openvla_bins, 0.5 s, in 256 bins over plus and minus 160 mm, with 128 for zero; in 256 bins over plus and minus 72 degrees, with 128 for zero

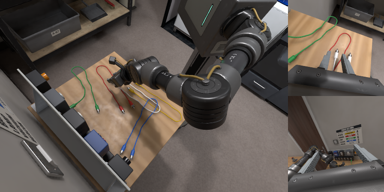R 2 -508 467, -37 82 -44, -93 -34 14, 110. L -151 -88 765, -63 3 78, 56 -68 48, 34. Base. Camera 699, 14 -49 -86

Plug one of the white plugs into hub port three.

128 128 128 128 128 128 255 126 130 136 129 129 129 57 128 128 128
